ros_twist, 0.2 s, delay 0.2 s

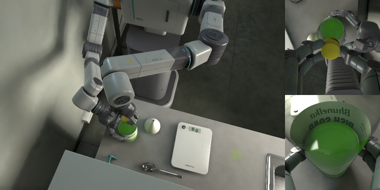R 670 36 102, 18 83 -53, 98 -21 1, 75, tips 0 -48 145, 12 44 147, -12 45 146. L 669 37 260, 0 0 -100, -15 -99 0, 22, tips 0 19 145, 12 -21 146, -12 -20 146. Camera 895 168 1007, -41 -11 -91, -28 96 1

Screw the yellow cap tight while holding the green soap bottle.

right_twist: {linear: {x: 0.000, y: 0.000, z: 0.000}, angular: {x: 0.00, y: 0.00, z: 0.00}}
right_gripper: {position: 0.060}
right_thumb: {thumb_x: 0.000, thumb_y: 0.000, thumb_z: 0.000}
right_index: {index_x: 0.000, index_y: 0.000, index_z: 0.000}
right_middle: {middle_x: 0.000, middle_y: 0.000, middle_z: 0.000}
left_twist: {linear: {x: 0.000, y: 0.000, z: 0.000}, angular: {x: 0.00, y: 0.00, z: 0.00}}
left_gripper: {position: 0.008}
left_thumb: {thumb_x: 0.000, thumb_y: 0.000, thumb_z: 0.000}
left_index: {index_x: 0.000, index_y: 0.000, index_z: 0.000}
left_middle: {middle_x: 0.000, middle_y: 0.000, middle_z: 0.000}
